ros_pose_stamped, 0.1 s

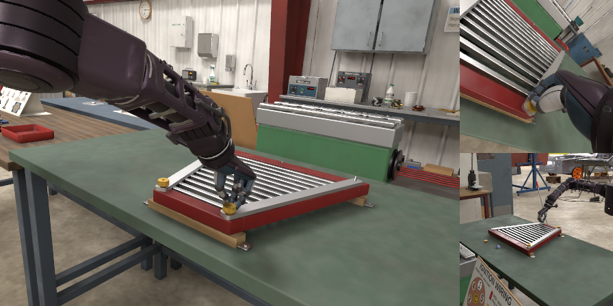R 596 -177 73, 0 1 -100, 94 33 0, 0, tips 24 45 97, 18 49 104, 5 52 105, -8 36 47, -18 35 42. Base. Camera 355 -694 335, 40 88 -27, 92 -39 7
pose: {position: {x: 0.5961, y: -0.1770, z: 0.0734}, orientation: {x: -0.580, y: -0.815, z: -0.001, w: 0.003}}
gripper: {position: 0.0000}
thumb: {thumb_x: 0.0239, thumb_y: 0.0448, thumb_z: 0.0972}
index: {index_x: 0.0184, index_y: 0.0486, index_z: 0.1041}
middle: {middle_x: 0.0047, middle_y: 0.0520, middle_z: 0.1045}
ring: {ring_x: -0.0084, ring_y: 0.0362, ring_z: 0.0470}
little: {little_x: -0.0183, little_y: 0.0355, little_z: 0.0425}
base: {forward: 0.0000, left: 0.0000, turn_left: 0.000}

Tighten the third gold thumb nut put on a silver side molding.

pose: {position: {x: 0.5937, y: -0.1796, z: 0.0741}, orientation: {x: -0.581, y: -0.814, z: 0.001, w: 0.003}}
thumb: {thumb_x: 0.0162, thumb_y: 0.0504, thumb_z: 0.0943}
index: {index_x: 0.0174, index_y: 0.0375, index_z: 0.0999}
middle: {middle_x: 0.0043, middle_y: 0.0393, middle_z: 0.0984}
ring: {ring_x: -0.0085, ring_y: 0.0355, ring_z: 0.0469}
little: {little_x: -0.0179, little_y: 0.0351, little_z: 0.0428}
base: {forward: -0.0002, left: -0.0001, turn_left: 0.000}
